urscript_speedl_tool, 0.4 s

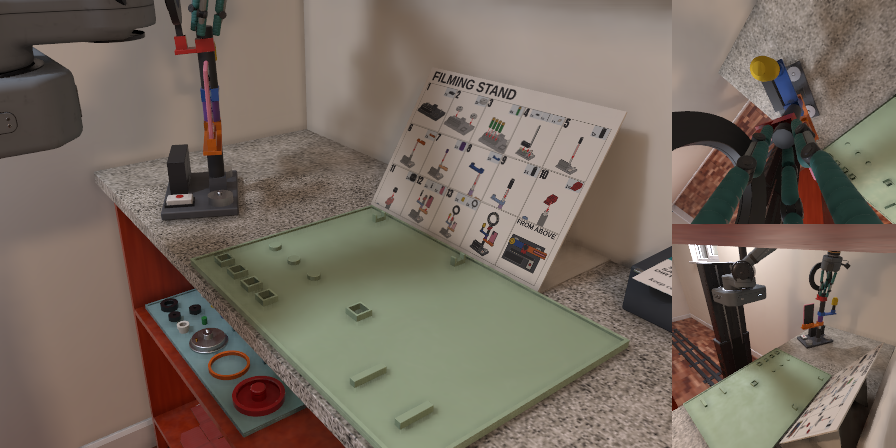R -250 156 1210, -20 98 -1, 86 18 47, 31. Camera 1386, 0 43 90, 100 1 0

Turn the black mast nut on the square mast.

speedl(in_tool([-0.005, 0.007, 0.034, 0.00, 0.00, 0.00]), a=5)
rq_move(209)
